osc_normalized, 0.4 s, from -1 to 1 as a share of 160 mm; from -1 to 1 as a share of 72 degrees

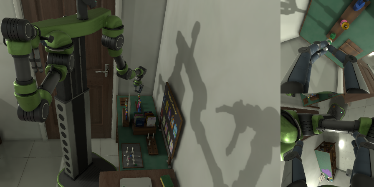R 188 -403 1703, -23 36 -90, 56 -71 -42, 126, tips 0 -75 146, 12 74 147, -12 74 147. L 44 706 886, 8 23 -97, -30 -92 -25, 0, tips 0 9 145, 12 -8 147, -12 -7 147. Base. Camera 1021 -939 2165, -42 71 -56, 83 55 9

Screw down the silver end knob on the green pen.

[0.000, 0.000, 0.000, 0.000, 0.000, 0.000, -1.00, 0.000, 0.000, 0.000, 0.000, 0.000, 0.000, 0.000, 0.000, 0.000, -0.016, 0.020, -0.001, -0.002, 0.001, -0.586, 0.99, 0.000, 0.047, 0.026, 0.000, -0.070, 0.022, 0.000, -0.032, 0.003, 0.000, 0.000, 0.000]
